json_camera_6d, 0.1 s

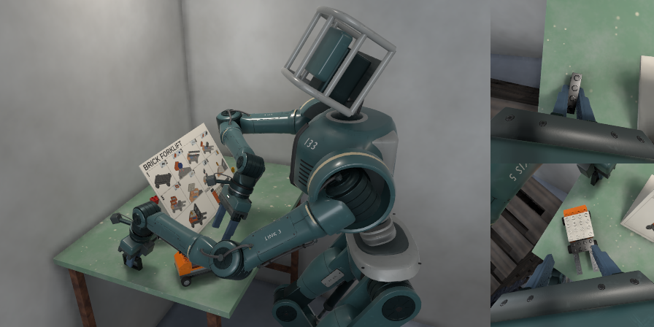R -68 191 1150, -39 89 23, -37 -38 85, 72. L -338 291 1229, -34 74 59, 52 -37 77, 15. Base. Camera 802, -3 -90 -43
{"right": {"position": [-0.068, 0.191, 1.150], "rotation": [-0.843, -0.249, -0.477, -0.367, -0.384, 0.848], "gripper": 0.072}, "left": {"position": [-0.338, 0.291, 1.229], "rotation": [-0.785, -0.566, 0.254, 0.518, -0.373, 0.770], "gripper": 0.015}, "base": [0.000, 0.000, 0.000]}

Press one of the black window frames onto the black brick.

{"right": {"position": [-0.068, 0.191, 1.150], "rotation": [-0.843, -0.249, -0.477, -0.367, -0.384, 0.848], "gripper": 0.072}, "left": {"position": [-0.338, 0.291, 1.229], "rotation": [-0.784, -0.567, 0.253, 0.518, -0.373, 0.770], "gripper": 0.000}, "base": [0.000, 0.000, 0.000]}
